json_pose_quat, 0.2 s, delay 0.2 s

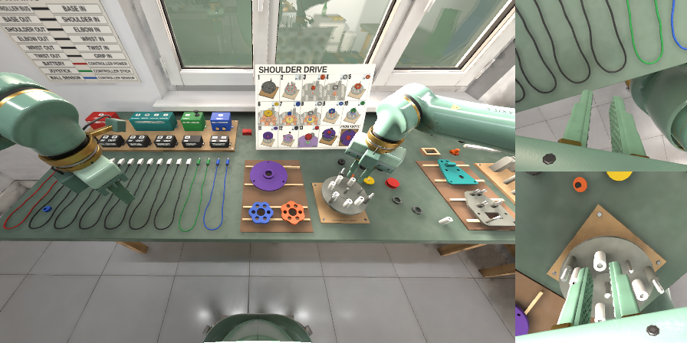R 514 -285 101, -1 0 -100, -63 -78 0, 20. L 416 304 158, 0 0 -100, -52 -85 0, 20. Base. Head 0 51. Camera 212 0 494, 63 0 -78, 0 -100 0
{"right": {"position": [0.514, -0.285, 0.101], "rotation": [0.000, 0.943, -0.332, -0.004], "gripper": 0.020}, "left": {"position": [0.416, 0.304, 0.158], "rotation": [0.002, -0.963, 0.271, 0.001], "gripper": 0.020}, "base": [0.000, 0.000, 0.000], "head": [0.000, 0.891]}

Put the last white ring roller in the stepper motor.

{"right": {"position": [0.502, -0.317, 0.153], "rotation": [0.001, 0.949, -0.314, -0.006], "gripper": 0.026}, "left": {"rotation": [0.002, -0.963, 0.270, 0.000]}}
